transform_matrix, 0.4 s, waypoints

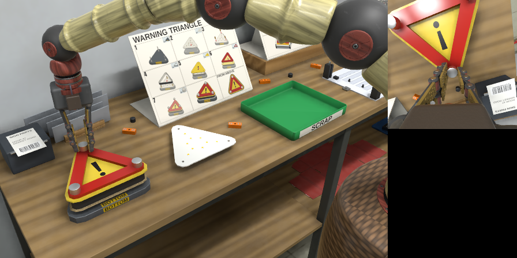R 728 413 99, -1 -1 -100, 30 96 -1, 24. Base. Camera -140 688 709, 67 -50 -55, -60 -80 -1
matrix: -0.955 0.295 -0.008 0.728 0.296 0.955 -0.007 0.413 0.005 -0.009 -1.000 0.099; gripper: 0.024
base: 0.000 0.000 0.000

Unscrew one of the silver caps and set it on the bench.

matrix: -0.950 -0.313 -0.007 0.727 -0.313 0.950 -0.004 0.412 0.008 -0.001 -1.000 0.100; gripper: 0.018
base: 0.000 0.001 0.000
